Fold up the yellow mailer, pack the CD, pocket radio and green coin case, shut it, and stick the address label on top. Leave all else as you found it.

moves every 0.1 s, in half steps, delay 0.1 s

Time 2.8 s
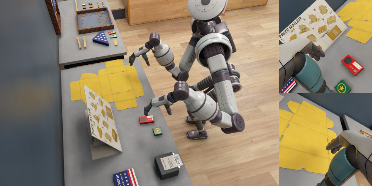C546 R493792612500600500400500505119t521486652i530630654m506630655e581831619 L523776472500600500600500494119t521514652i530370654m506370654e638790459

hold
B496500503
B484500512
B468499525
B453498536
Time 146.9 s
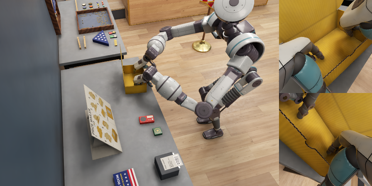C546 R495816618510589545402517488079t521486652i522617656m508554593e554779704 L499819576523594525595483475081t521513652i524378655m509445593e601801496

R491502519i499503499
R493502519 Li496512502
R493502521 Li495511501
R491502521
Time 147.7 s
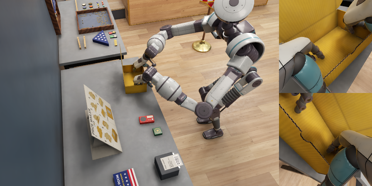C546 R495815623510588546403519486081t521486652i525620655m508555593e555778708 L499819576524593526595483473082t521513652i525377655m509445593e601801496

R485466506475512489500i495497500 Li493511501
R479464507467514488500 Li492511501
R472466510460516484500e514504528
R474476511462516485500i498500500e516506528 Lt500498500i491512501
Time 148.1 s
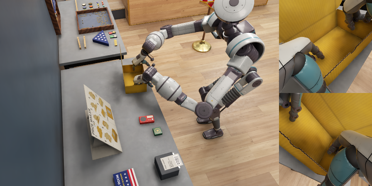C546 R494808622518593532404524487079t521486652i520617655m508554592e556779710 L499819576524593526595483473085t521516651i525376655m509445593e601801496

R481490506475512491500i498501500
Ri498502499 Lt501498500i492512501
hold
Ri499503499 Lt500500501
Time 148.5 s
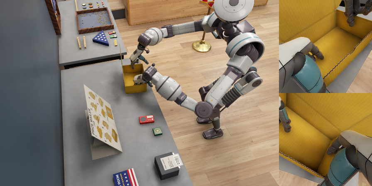C546 R491805622527595513405528488078t521486652i521615656m509554592e558779713 L499819576524593526595483472082t522513651i522377655m509445593e601801496

Ri499502500
Li492512501
Ri499502500
Ri499505499
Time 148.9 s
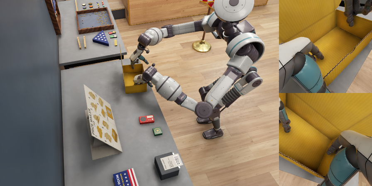C546 R491805622527596513405528488078t521486652i522615656m509554592e558780713 L499819576524593526594483472082t522514652i522377655m509445593e601801496

Ri499507498 Lt500501500
Ri499508498
Ri499507498
Lt500498501
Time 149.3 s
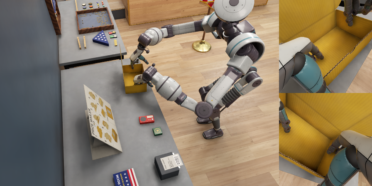C546 R491805622527596513405528489080t521486652i522619655m509554592e558780713 L499819576524593526594483472085t521516651i522376654m509445593e601801496

Lt500497501
Ri499502499 Lt500497501
hold
hold
Li492513501
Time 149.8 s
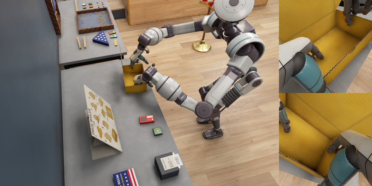C546 R491805622526596513405528489081t521486652i522621655m509554592e558780713 L499819576525593526594483472083t522515652i522376654m509445593e601801496

Ri498501500 Lt500498501
Ri498500500
Ri498499500
Ri498498500 Lt500497501
hold
Ri498497501 Lt500497501
hold
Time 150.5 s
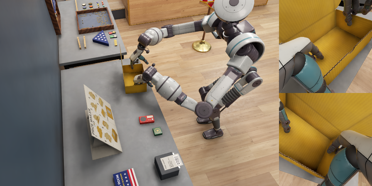C546 R491805622526596513405528488081t521486652i522620655m509554592e558779713 L499819576525593526594483472083t522514652i522376654m509445593e601801496

Ri499498500
Ri499499499
Ri498500499 Li491513501
Ri498498500 Lt499498500
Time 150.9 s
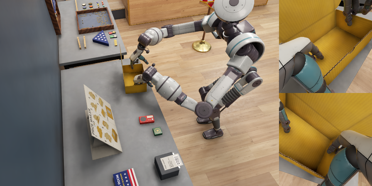C546 R491805622526596513405528488080t521486652i522620655m509554592e558779713 L499819576525593526594483472082t522513652i522376654m509445593e601801496

Ri498497501
Ri499496501
Lt500501500
Ri499498500 Lt500502500
Lt501502500i493512501
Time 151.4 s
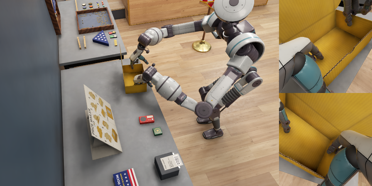C546 R491805622526596513405528488080t521486652i522619655m509554592e558779713 L499819576524593526594483471081t521512652i521377654m509445593e601801496

Ri498500500
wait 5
Ri498500499
Ri498501499
Ri498500500
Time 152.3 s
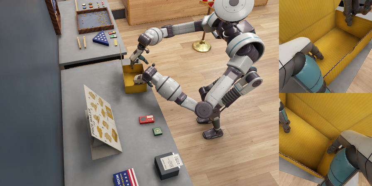C546 R491805622526596513405528488080t521486652i522619655m509554592e558779713 L499819576524593526594483471083t522514652i521377654m509445593e601801496

Ri498500500 Li493512501
Lt500499500
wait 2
R494508499508498501500
R492510501516494502500 Lt500501500
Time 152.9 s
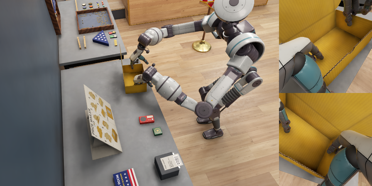C546 R491805622526596513405528488080t521486652i522620655m509554592e558779713 L499819576524593526594483471082t522513652i521377654m509445593e601801496

R492520501514496502500i498499500 Li494512501
R492532501508500499500
R494542501i498500500
R496548501i498501499
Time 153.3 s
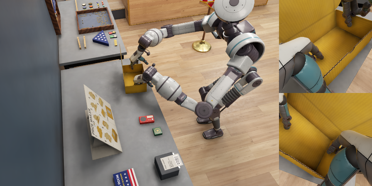C546 R491807623524595520405527487079t521486652i522618656m509554592e557779712 L499819576524593526594483471084t522515652i522376654m509445593e601801496

R496550501i498503499m499501502
R497544504 Lt499499500
R497520504i499505499
R496494501m499502502
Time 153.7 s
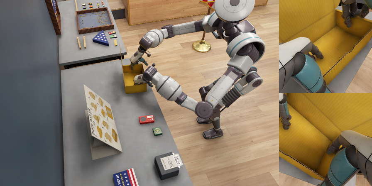C546 R490808622520596521404523487079t521486652i522617656m509553592e557780712 L500819576525593526594483472083t522514652i522375654m509445593e601801496

R496484487495502489500
R498482471487504492500i498502499m500501501
R502490458483506494500m501500500e494506483
R502496456483506494500i500506499
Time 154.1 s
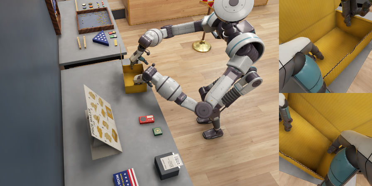C546 R491805621524595517404527487082t521486652i521621655m508555594e557779711 L499819576524593526594483472082t521513652i522377654m509445593e601801496

R498498467488504496500i501508498m500499499
R496502483
hold
hold
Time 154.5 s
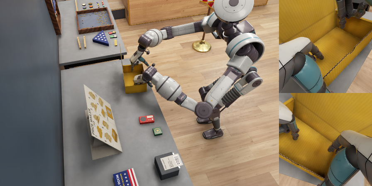C546 R492804614527596509405528488083t521486652i522625654m508554593e556781708 L499819576524593526594483472082t521513652i522377654m509445593e601801496

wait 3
R495506495
hold
hold
R494506497
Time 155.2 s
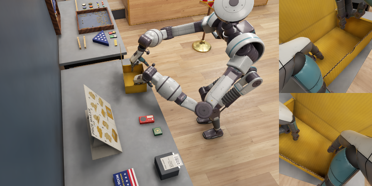C546 R492804614527596509405528488083t521486652i522624654m508554593e556781708 L499819576524593526594483472082t521513652i522377654m509445593e601801496

hold
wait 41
R507468511493486505500 L501530492
R518432529487474510500 L501516496
R521422557481468518500 L500504500i493512501
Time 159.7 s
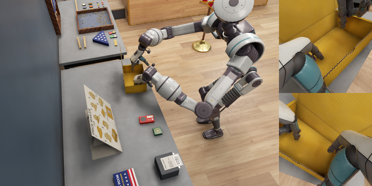C546 R493800615524597508405525481083t521486652i522624654m508554593e556781709 L499818576525593526594482472081t521513652i521378654m509445593e601801496

R520440579479468519500 L502486502490492485500t501501500i496511501
R519456595481470520500e574484625 L509448491481482493500i497510502
R523460600489472519500 L517404476473472506500i498499500
R527462600496474518500 L522382457472478516500i501486497
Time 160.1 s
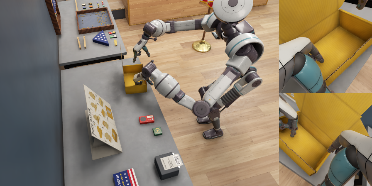C546 R496789630510599500409509459083t521486652i522624654m508554593e566778729 L500812575527594520596477481077t522514652i519388657m509445593e597798496

R528464591500474516500 L528390443475494521500i502484496
R518478559501484510500 L534406428481512524500i503488497e525448431
L544424415485524522500
R500502502 L552440402489530521500i501498500
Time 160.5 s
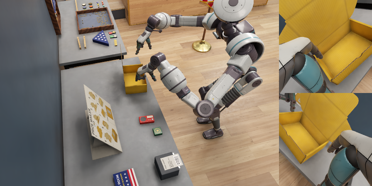C546 R500782645500600500415500447083t521486652i522624654m508554593e580772748 L505791563510599506599491486085t522514652i521372653m509445593e598788487

L555454405492530517500
L539472437494520511500
hold
L500500500
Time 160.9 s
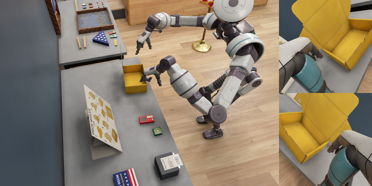C546 R501782645500600500415500447083t521486652i522624654m508554593e580772748 L513783547499600500595501470086t522514652i522371653m509445593e612782471

R496504501
hold
hold
hold
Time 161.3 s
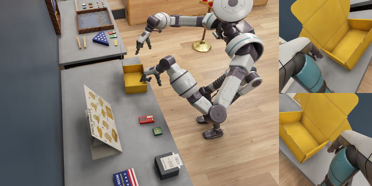C546 R500783645501600500415500447083t521486652i522624654m508554593e580772748 L513783547500600500595500470086t522514652i522371653m509445593e612782471

R504498501 L502500500
R506498501 L502500498
R504496501
R502498500
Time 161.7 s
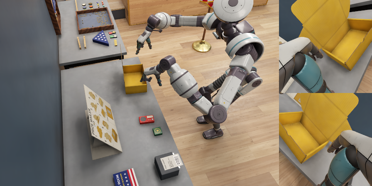C546 R501782645500600500415500447083t521486652i522624654m508554593e580772748 L513783547500600500595500470086t522514652i522371653m509445593e613782471

hold
hold
hold
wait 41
R515494552500506500500
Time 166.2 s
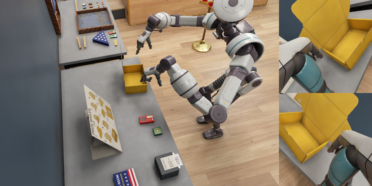C546 R501782645501600500415500447083t521486652i522624654m508554593e580772748 L513783547500600500595500470086t522514652i522371653m509445593e613782471

R530486605500512500500
R540478641500516500500e609434607
R542480639500516500500e614420600
R539482632500516500500e619406593
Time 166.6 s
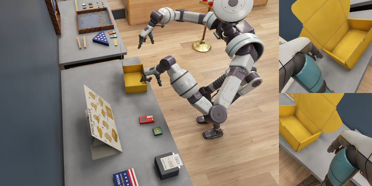C546 R507779665500600500411500454083t521486652i522624654m508554593e593765761 L513783547500600500595500470086t522514652i522371653m509445593e613782471

R536484624500514498500
R535482618500514498500
R531482613500514500500
R526486590500512500500
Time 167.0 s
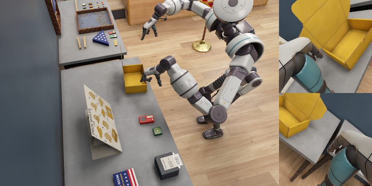C546 R514776690500600500407500463083t521486652i522624654m508554593e616744777 L513783546500600500595500470086t522514652i522371653m509445593e613782471

R516492549
hold
R496504499
hold
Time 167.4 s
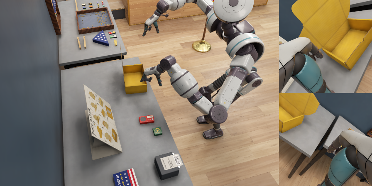C546 R517775698500600500406500467083t521486652i522624654m508554593e629728782 L514783546500600500595500470086t522514652i522371653m509445593e613782471

R500500502
hold
hold
hold
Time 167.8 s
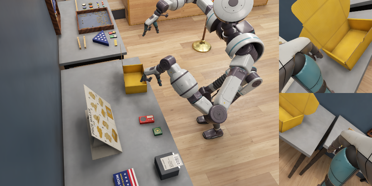C546 R517775699500600500406500467083t521486652i522624654m508554593e629728782 L514783547500600500595500470086t522514652i522371653m509445593e613782471

hold
Lt500503499i501495498m499499504
Lt498512494i503487494m498487525
Lt498521488i506477485m497448545
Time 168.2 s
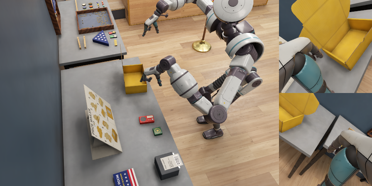C546 R516775699500600500406500467083t521486652i522624654m508554593e629728782 L513783547500600500595500470090t522516651i522368652m508445597e613782471

Lt503524482i506478483m498417536
Lt501517485i505485487m499413509
Lt498509491i503491491
Lt498504495i501495495m500477492
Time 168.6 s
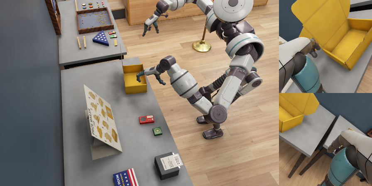C546 R516775699500600500406500467083t521486652i522624654m508554593e629728782 L513783547500600500595500470119t522542633i529344634m505353637e613782471

Lm500492496
Lt501501499
hold
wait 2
B501503499
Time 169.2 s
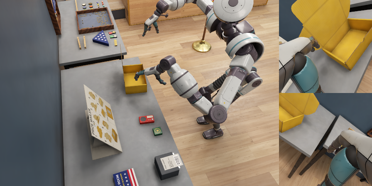C546 R516775699500600500406500467083t521486652i522624654m508554593e629728782 L513783547500600500595500470119t521545630i530340630m505339631e613782471

B501507497
B502512496
B503516494
B504520493
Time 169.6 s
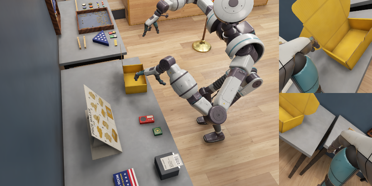C546 R517775697500600500405500468083t521486652i522624654m508554593e630728780 L513783545500600500595500469119t521545630i530340630m505339631e612782469

B504524491
B505528490
B506531488
B507534487
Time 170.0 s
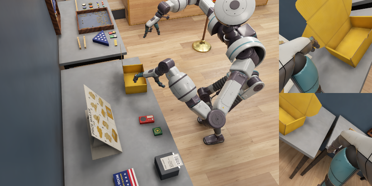C546 R519775691500600500404500470083t521486652i522624654m508554593e633728772 L511783539500600500594500467119t521545630i530340630m505339631e608782461

B507537487
B507539486
B507540485
B508541484
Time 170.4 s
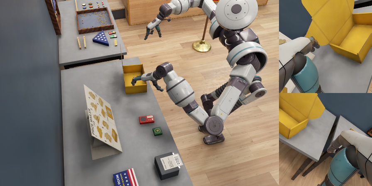C546 R521775682500600500403500474083t521486652i522624654m508554593e639728759 L508783531500600500593500463119t521545630i530340630m505339631e602782449

B508541485
B508541485
B508541485
B508540485
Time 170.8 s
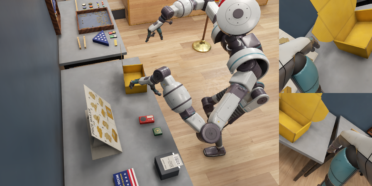C546 R524775672500600500402500478083t521486652i522624654m508554593e644728744 L504783522500600500591500459119t521545630i530340630m505339631e595782437

B507539486
B506536487
B506534487
B506531488
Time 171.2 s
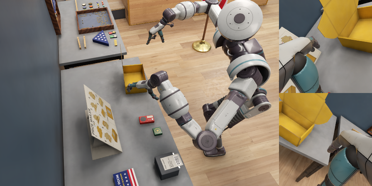C546 R526775663500600500402500482083t521486652i522624654m508554593e649728730 L500783513500600500590500456119t521545630i530340630m505339631e587782424

B505528490
B505524491
B504520493
B503516494
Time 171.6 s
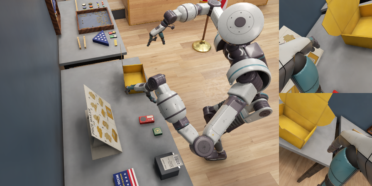C546 R527775656500600500401500485083t521486652i522624654m508554593e652728719 L497783507500600500588500453119t521545630i530340630m505339631e581782416

B502512496
B501507497
hold
hold
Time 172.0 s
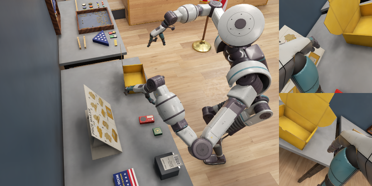C546 R527775654500600500401500486083t521486652i522624654m508554593e653728714 L495783505500600500588500452119t521545630i530340630m505339631e578782412

hold
hold
hold
hold
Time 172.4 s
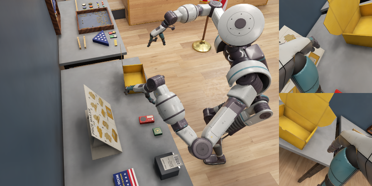C546 R527775654500600500401500486083t521486652i522624654m508554593e654728714 L495783506500600500588500452119t521545630i530340630m505339631e578782412

L499504449498490500500
L499510399498480500500
L500512363496474501500
L500514363496474501500
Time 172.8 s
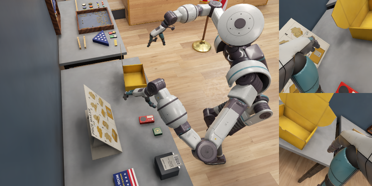C546 R527775655500600499401500486083t521486652i522624654m508554593e654728714 L495784493500600499592499460119t522545630i530340630m505339631e583781407

L498512367496474501500
L498514368496474499500
L498514368496474499500e570466443
L496512368496474499500e565462448
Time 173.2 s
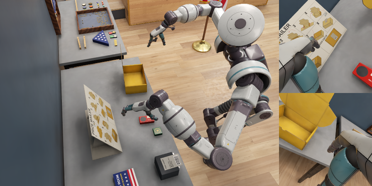C546 R527775654500600500401500486083t521486652i522624654m508554593e654728714 L495787466500600496597499477119t522545630i530340630m505339631e598777394

L490512367494474501500
L481512370494476501500
L473512371496476501500
L467510372496476499500
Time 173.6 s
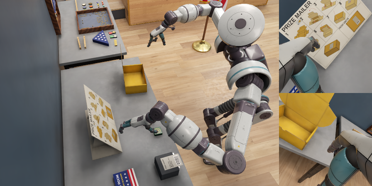C546 R528775654500600500401500486083t521486652i522624654m508554593e654728714 L492789440501600494600499494119t522545630i530340630m505339631e610770385

L463512372496476499500
L461512374494478501500
L461512374494478501500e503488494
L461510374494476501500e496488497
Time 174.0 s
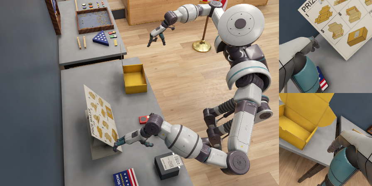C546 R527775654500600500401500486083t521486652i522624654m508554593e654728714 L485791414502600492599498510119t522545630i530340630m505339631e613767382

L461510374496476501500
L460516378496478503500
L466540394494482503500
L473558418494484501500
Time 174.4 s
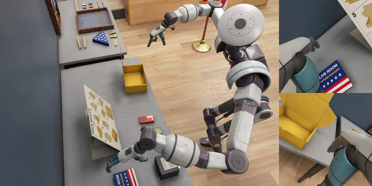C546 R527775654500600500401500486083t521486652i522624654m508554593e654728714 L477794389504599490597499526119t522545630i530340630m505339631e611766383

L484550453
hold
hold
hold
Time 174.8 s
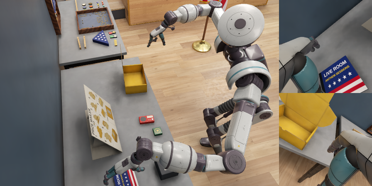C546 R527775654500600500401500486083t521486652i522624654m508554593e654728714 L474802380504599489595499531119t522545630i530340630m505339631e609768384

hold
L498502500
hold
hold
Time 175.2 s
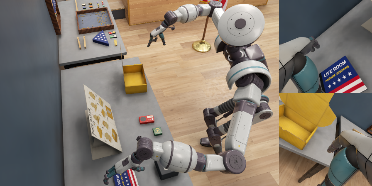C546 R527775654500600500401500486083t521486652i522624654m508554593e654728714 L474802380504599488595500531119t522545630i530340630m505339631e609768384

hold
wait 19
L500530500t500498501i500502502m500502502
L502560500t500494504i500506505m500506505
L502576500t500492508i500509508m500509508
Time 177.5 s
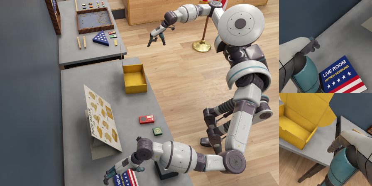C546 R527775654500600500401500486083t521486652i522624654m508554593e654728714 L474805381504599488595500531119t522544631i530341632m505341632e610769384

L500566500t500489510i500510510m500510510
L500556500t500488509i500510509m500510509
L500548502t500489507i500511509m500511509
L500530500i500511508m500511508
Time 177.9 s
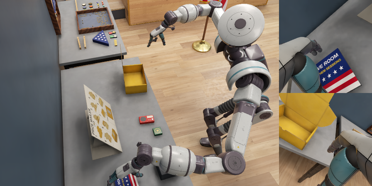C546 R527775654500600500401500486083t521486652i522624654m508554593e654728714 L474818380504599488595500531119t522530642i530354643m506353644e611773386

Li500511507m500511507
Lt500498501i500511506m500511506
Lt500498501i500511505m500511504
Lt500495503i500511503m500511502
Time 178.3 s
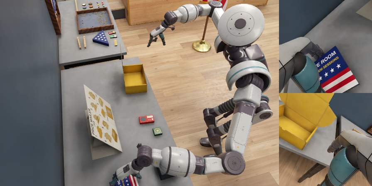C546 R527775654500600500401500486083t521486652i522624654m508554593e654728714 L474821381504599488595500531119t522524646i529367652m506367653e611775386

Lt500493505i500502501m500510501
Lt500491505i500497499m500506500
Lt500493503i500504501m500501501
Lt500489502i500513503m500504501
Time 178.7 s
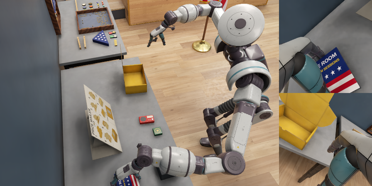C546 R527775654500600500401500486083t521486652i522624654m508554593e654728714 L474820381504599488595500531119t521519650i529372654m506376654e611775386

Lt500481503i500516503m500509500
Lt500475504i500514502m500508500
Lt500477504i500515503
Lm500508500
